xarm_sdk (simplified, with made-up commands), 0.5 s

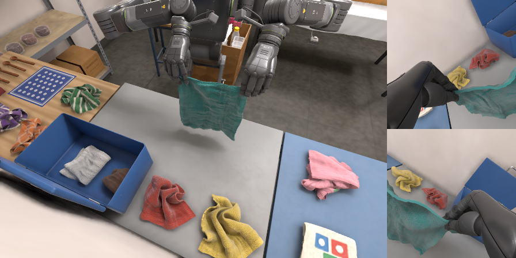R 505 53 1077, 22 13 -97, 98 -7 21, 0, tips 13 41 126, 26 49 125, 3 51 127, -13 47 122, -28 49 109. L 542 259 1111, 17 -6 -98, -97 17 -18, 0, tips 14 -40 126, 20 -53 126, 4 -50 126, -13 -47 122, -28 -49 109. Base. Camera 969 207 1514, -53 -14 -84, -25 97 0
right.set_servo_cartesian([505.1, 52.8, 1076.9, 167.8, -8.5, 87.5])
right.set_gripper_position(0)
right.move_thumb(13.4, 41.4, 125.8)
right.move_index(26.2, 48.8, 125.3)
right.move_middle(2.7, 51.2, 127.4)
right.move_ring(-12.8, 46.6, 122.0)
right.move_little(-27.7, 48.6, 109.4)
left.set_servo_cartesian([541.9, 259.4, 1111.0, -169.8, -1.6, -100.2])
left.set_gripper_position(0)
left.move_thumb(14.4, -40.2, 126.1)
left.move_index(20.1, -52.6, 126.1)
left.move_middle(3.9, -50.2, 126.4)
left.move_ring(-12.7, -47.1, 121.9)
left.move_little(-27.7, -49.0, 108.7)
base.move(0.0, 0.0, 0.0)

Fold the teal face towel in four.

right.set_servo_cartesian([507.3, 43.4, 1082.2, 169.8, -0.2, 92.0])
right.move_thumb(18.0, 69.5, 114.2)
right.move_index(19.6, 35.8, 119.6)
right.move_middle(4.6, 41.1, 122.5)
right.move_ring(-12.8, 46.5, 122.1)
right.move_little(-27.6, 48.6, 109.4)
left.set_servo_cartesian([539.1, 262.9, 1083.1, -169.8, -0.2, -108.0])
left.set_gripper_position(2)
left.move_thumb(17.8, -69.1, 115.1)
left.move_index(19.4, -35.0, 119.0)
left.move_middle(4.7, -42.4, 122.4)
left.move_ring(-12.6, -47.9, 121.9)
